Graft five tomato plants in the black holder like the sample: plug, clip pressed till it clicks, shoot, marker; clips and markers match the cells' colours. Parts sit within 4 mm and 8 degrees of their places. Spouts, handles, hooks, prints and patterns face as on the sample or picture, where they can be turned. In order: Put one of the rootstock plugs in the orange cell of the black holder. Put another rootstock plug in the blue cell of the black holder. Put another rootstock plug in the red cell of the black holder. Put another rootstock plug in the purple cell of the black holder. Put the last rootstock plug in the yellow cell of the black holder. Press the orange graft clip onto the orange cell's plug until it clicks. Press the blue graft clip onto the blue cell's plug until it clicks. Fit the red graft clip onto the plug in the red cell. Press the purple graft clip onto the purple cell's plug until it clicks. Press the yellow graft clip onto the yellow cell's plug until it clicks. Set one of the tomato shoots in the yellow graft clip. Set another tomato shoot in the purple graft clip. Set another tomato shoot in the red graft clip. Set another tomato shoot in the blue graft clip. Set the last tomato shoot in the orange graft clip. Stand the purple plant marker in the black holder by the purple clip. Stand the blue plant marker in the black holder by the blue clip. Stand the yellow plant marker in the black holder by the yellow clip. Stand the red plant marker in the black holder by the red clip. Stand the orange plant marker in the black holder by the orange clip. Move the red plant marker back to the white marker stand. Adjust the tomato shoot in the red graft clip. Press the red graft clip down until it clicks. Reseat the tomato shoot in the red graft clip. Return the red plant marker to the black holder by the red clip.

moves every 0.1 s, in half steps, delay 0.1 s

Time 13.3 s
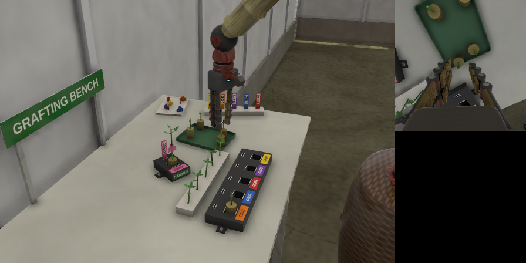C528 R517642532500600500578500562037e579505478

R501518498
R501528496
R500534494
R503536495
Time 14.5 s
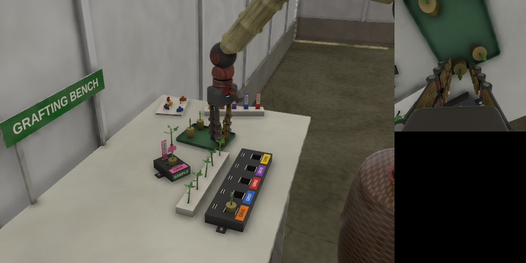C528 R516655530500600500578500562037e574511481

hold
hold
hold
hold
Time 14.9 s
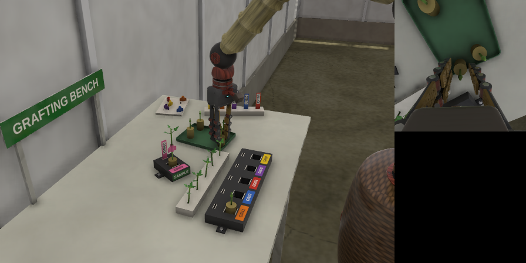C528 R516655530500600500579500562033e574511481

hold
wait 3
R502482499
R502466499
R502436501
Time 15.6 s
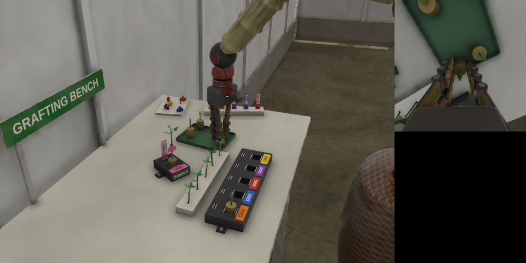C528 R516654530500600500579500562025e575511481

R503414497500498500500
R504404476500494500500
R507414450498490499500
R510440421498484499500
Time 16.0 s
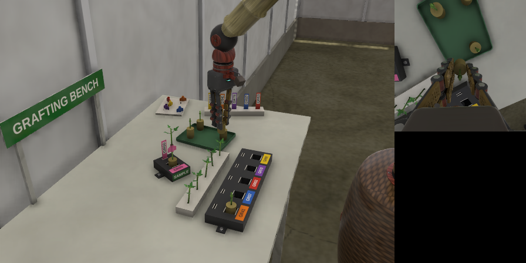C528 R516639529500600501578500563025e580503476

R508468400500480500500
R511492389500478500500
R511502387500478500500
R513506389498478499500
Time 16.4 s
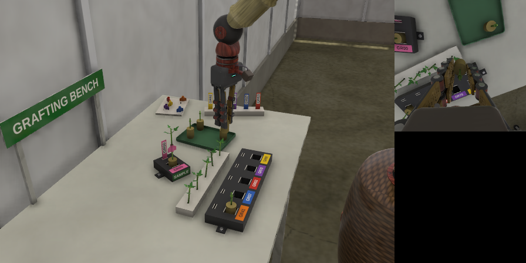C528 R518631510500600501569500572025e586494464

R513506389498478499500
R513506389498476501500
R513506389498476501500
R512506391498478501500
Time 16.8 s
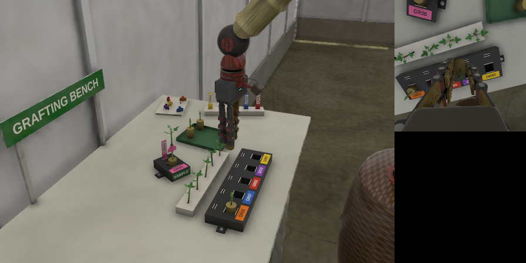C528 R520633487500600501556499583025e589490453

R513510393498478501500
R512516406498480501500
R510522421498484499500
R507536440498488499500
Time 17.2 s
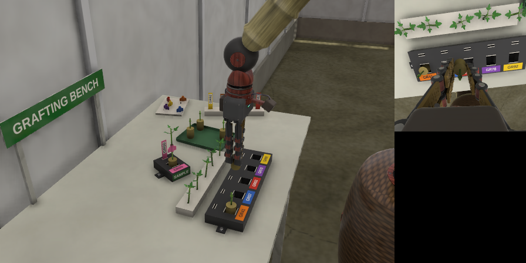C528 R523635465500600501543499590025e591489444

R506546455498492501500
R504544476
R504532491498498501500
R504516499
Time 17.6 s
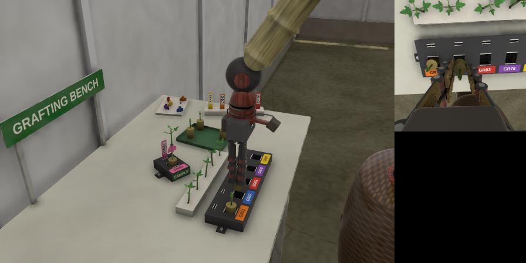C528 R524643455501600501537499593025e587492441

hold
hold
R502496499
hold
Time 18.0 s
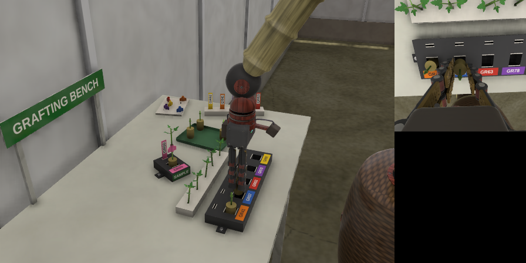C528 R524647455501600500537500593025e585493442

hold
R502504501
R502514501
R502522501
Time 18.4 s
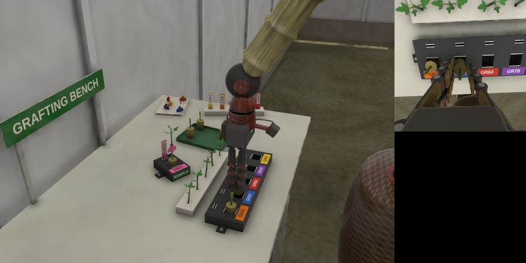C528 R524647455501600500537500593025e585493442

R502524499
R502522499
R502516499501500502512
R502508501
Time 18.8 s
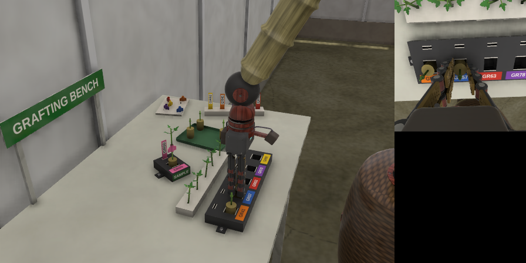C528 R523652455501600500537500593025e581496443

hold
hold
R502496499
hold
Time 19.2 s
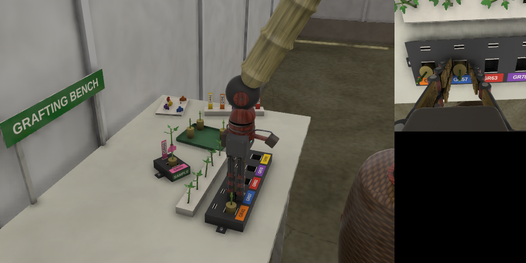C528 R523654455500600500537500593037e580497443

hold
hold
R504484501
R502468501
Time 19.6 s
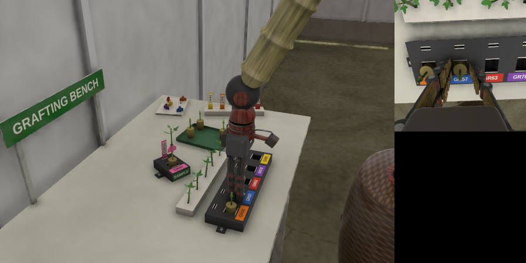C528 R523654455500600500537500593037e580496443

R502442499
R502424501
R503420518
R500432539
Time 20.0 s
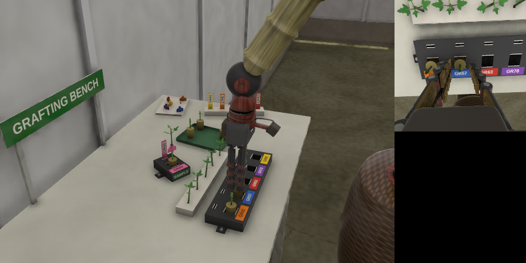C528 R523644455500600500537500593037e587491441

R498456571
R495476597
R498492608
R498496608
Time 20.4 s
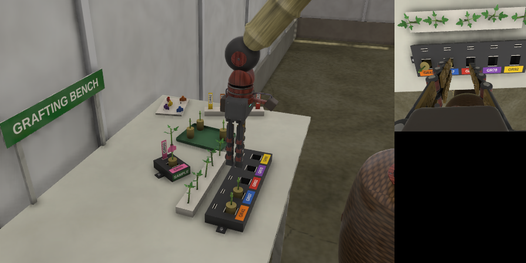C528 R523634468500600500537500593037e592488445

R498496608
R499496610
R499496610
R499498610
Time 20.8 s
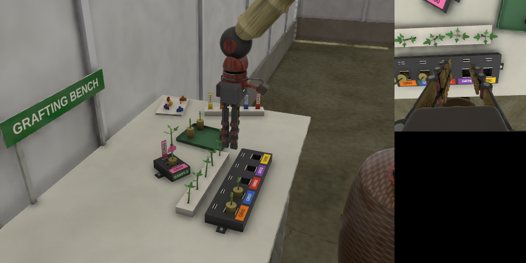C528 R521634491500600499537501593037e589491455

R497498611
R497498611
R498496608
R498498606
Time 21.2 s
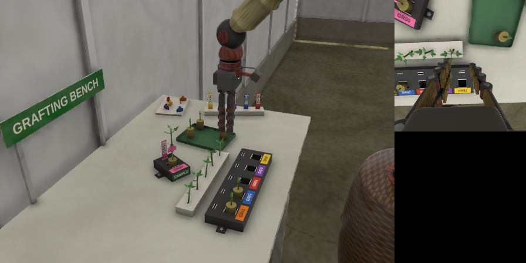C528 R520634513500600499537501593037e585496467

R499498602
R499504596
R500518577
R501530556
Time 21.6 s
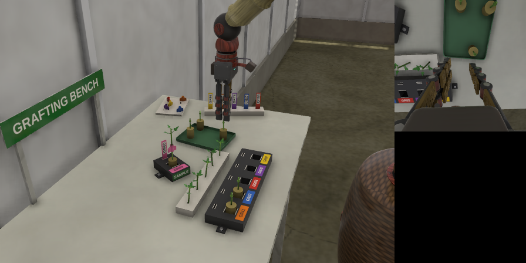C528 R519634535500600499537501593037e582502478

R502534529
R501528512
R502516499
hold
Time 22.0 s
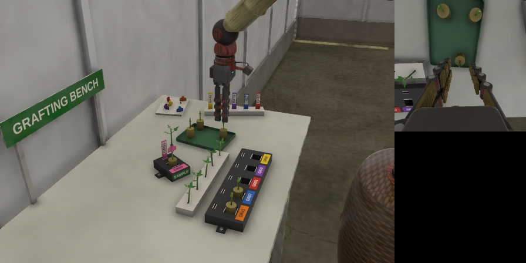C528 R519641543500600499537500593037e580508484

hold
hold
hold
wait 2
R501496498
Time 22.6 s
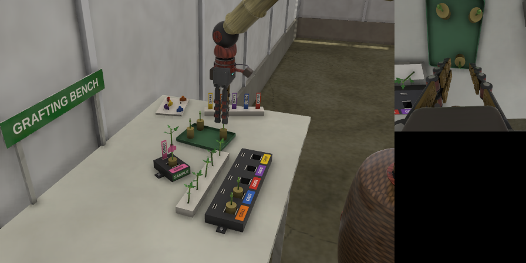C528 R519642543500600500537500593037e579508484

hold
hold
hold
R504508499
R504518499
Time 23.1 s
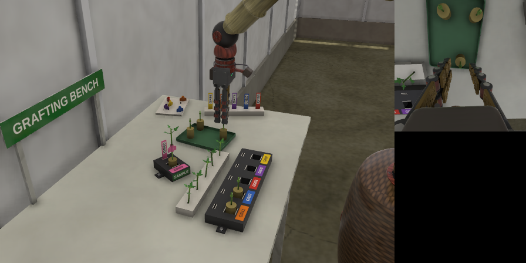C528 R519642543500600500537500593037e579508484

R503530497
R502534499
R504536499
R504530499
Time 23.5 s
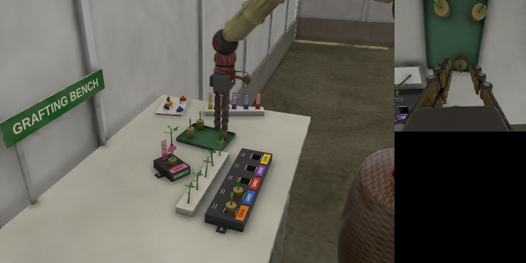C528 R519649542500600500537500593037e578511486

R502524499
R502520499
R502510499
hold
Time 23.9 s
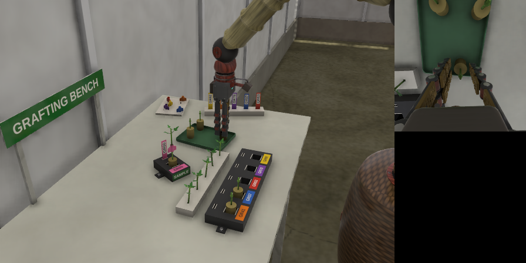C528 R519654542500600500537500593037e576514487

hold
R502496499500500500486
hold
hold
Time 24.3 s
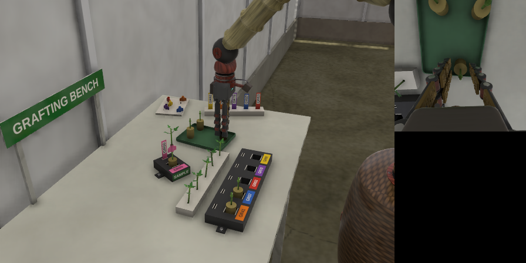C528 R519654542500600500537500593037e576514487

hold
hold
hold
hold
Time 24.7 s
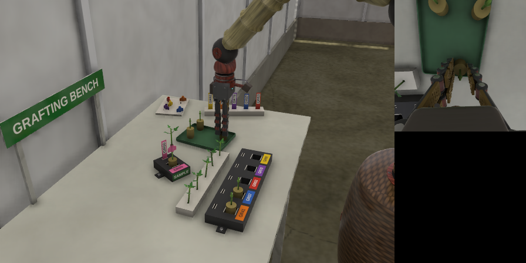C528 R519655542500600500537500593025e576515487

hold
R502484499
R505470495
R511454480
R524448458
R536456434
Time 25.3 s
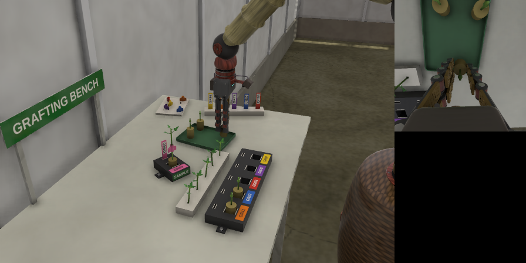C528 R519650541500600500537500593025e578511485

R545472415
R547484405
R544488403
R537488401
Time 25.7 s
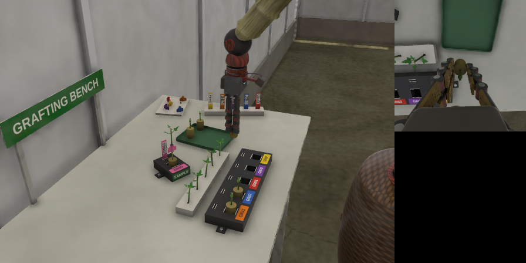C528 R528643525500600501537499593025e585501474

R531488399
R517486396
R509488394
R497488395
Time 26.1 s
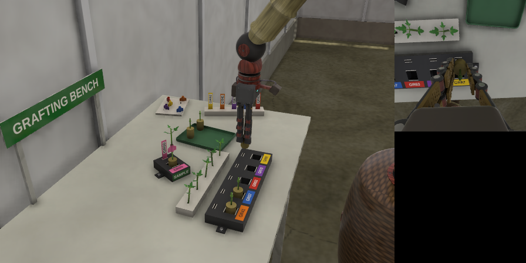C528 R534641504500600501537499593025e591494462

R489488397
R484492403
R486498409
R488512426
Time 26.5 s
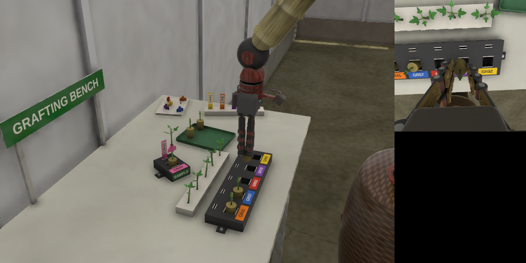C528 R532640483500600501537499593025e593490452

R491524444
R494532471
R499528490
R502514499
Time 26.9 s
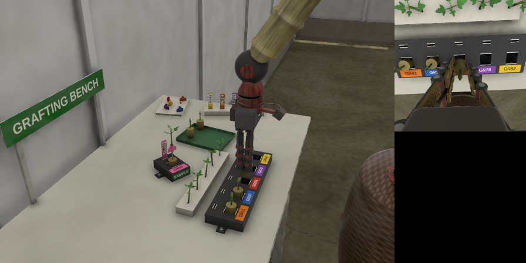C528 R530644471501600501537499593025e590491448

hold
R502496499
hold
hold
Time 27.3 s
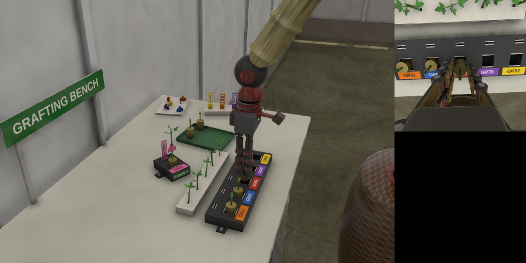C528 R530646471500600500537500593025e588492448

R502504501
R502512501
R502520501
R502524501
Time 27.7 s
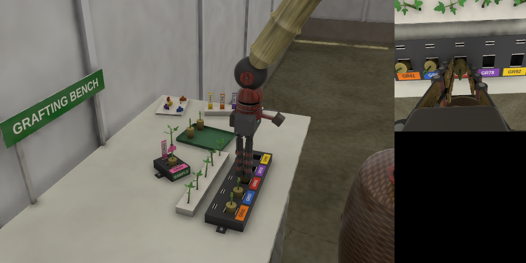C528 R530648471500600500537500593025e587493449

R504522501
R504518499500500500512
hold
hold
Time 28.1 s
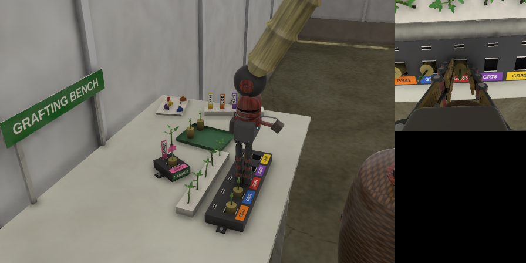C528 R530653471501600500537500593025e584496450

hold
R502498501
hold
hold
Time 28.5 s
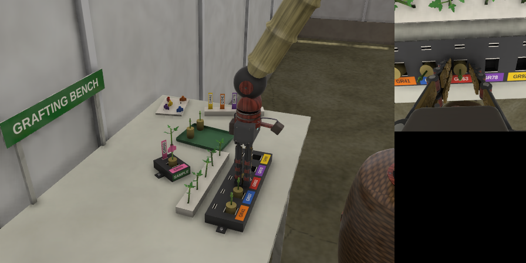C528 R530654471500600500537500593038e584496450

hold
R504482499
R504464499
R502436499
R501418504
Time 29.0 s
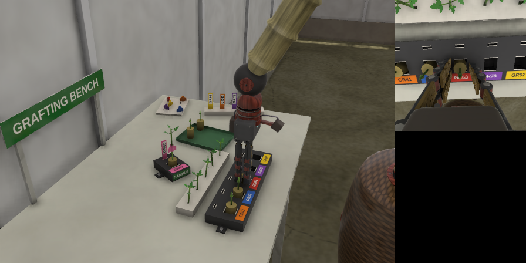C528 R530652471500600500537500593037e586494449

R488416526
R476434550
R461462577
R451486596
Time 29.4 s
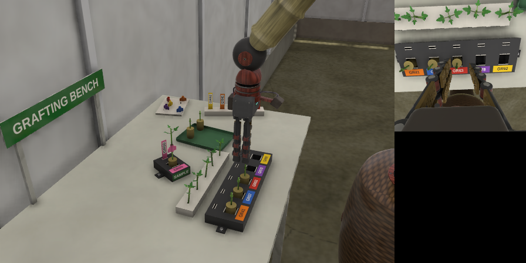C528 R527635475500600500537500593037e593489448

R448496605500500500500
R450496605
R451494602
R451496602
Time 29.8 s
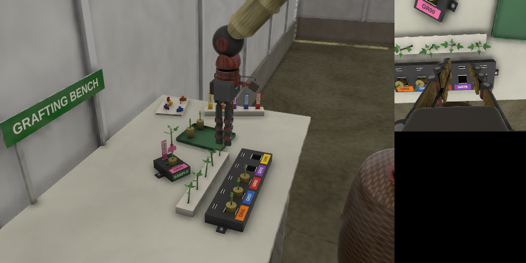C528 R516634496501600499537501593037e585494458

R447496603
R447496603
R447496603
R451498602
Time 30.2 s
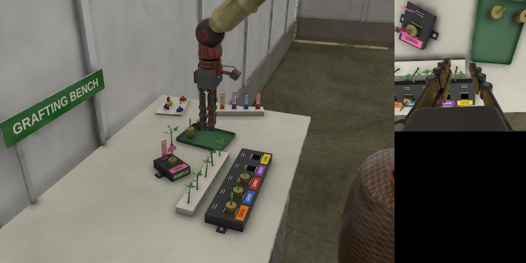C528 R505634517501600499537501593037e576503470

R452498600
R453502594
R461514579
R473528559
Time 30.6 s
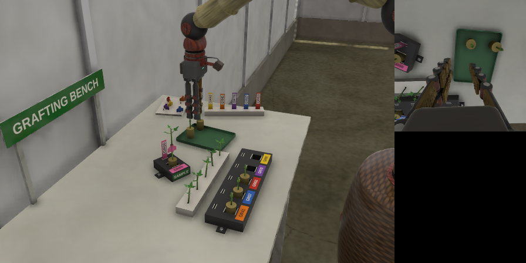C528 R494634538501600499537501593037e568514482

R486534533
R497530511
R502516499
hold
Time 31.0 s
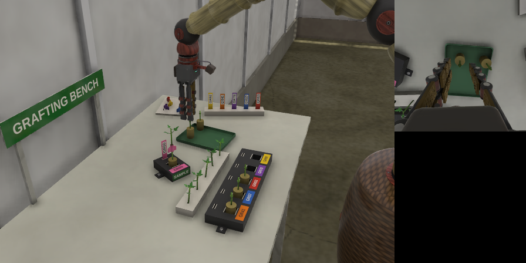C528 R489641546501600499537500593037e563523488

hold
hold
R502508499
R504520499
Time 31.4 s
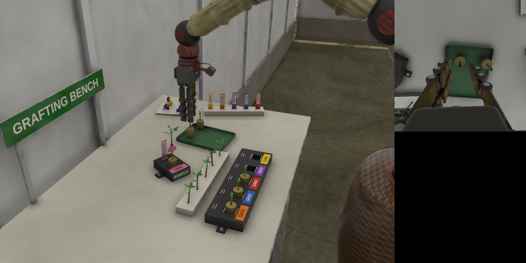C528 R489642546500600500537500593037e563523488

R504532499
R504534499
R504534499
R504530499
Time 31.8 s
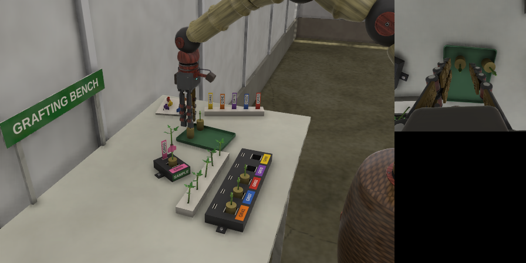C528 R489648546501600500537500593037e562526489

R504524499
R504518499
hold
hold
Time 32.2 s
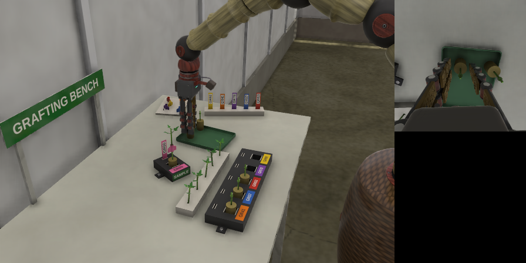C528 R490654546500600500537500593037e561529489

R502496499
R504498499500500500486
hold
hold
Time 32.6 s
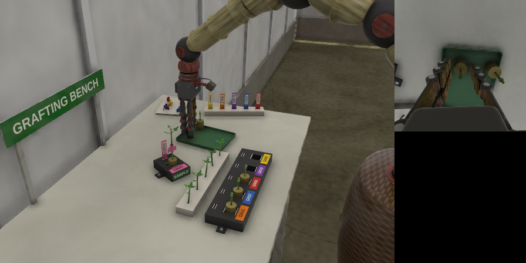C528 R490655546500600500537500593037e560529489

hold
hold
Re491504506
hold
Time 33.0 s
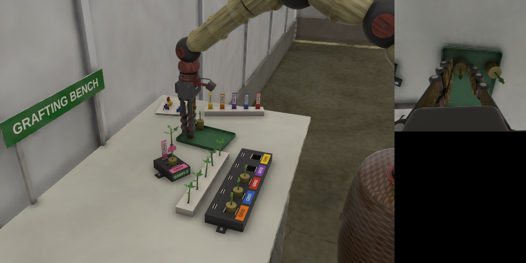C528 R490655546500600500537500593026e560529490

hold
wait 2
R502482499
R506468498
R527450491
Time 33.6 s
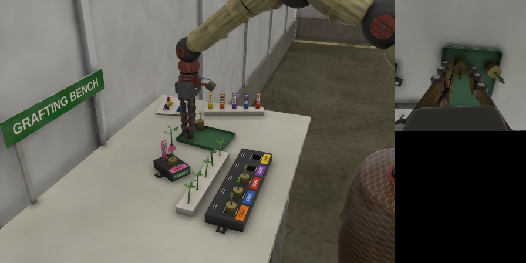C528 R490655546501600500537500593025e560528490

R552446478
R580456466
R598474455
R603486451
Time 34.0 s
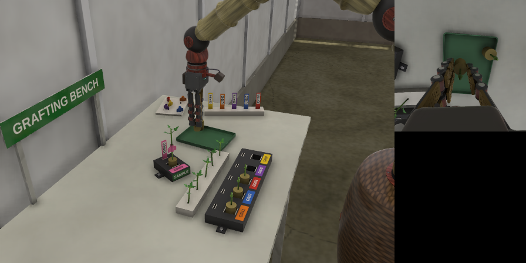C528 R499645542500600500537500593025e568517485

R599488446
R593488438
R585488425
R572488412
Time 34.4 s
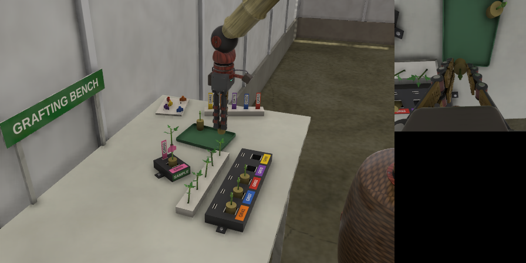C528 R519643531500600500537500593025e580504478

R556488402
R542488395
R529488393
R523492394
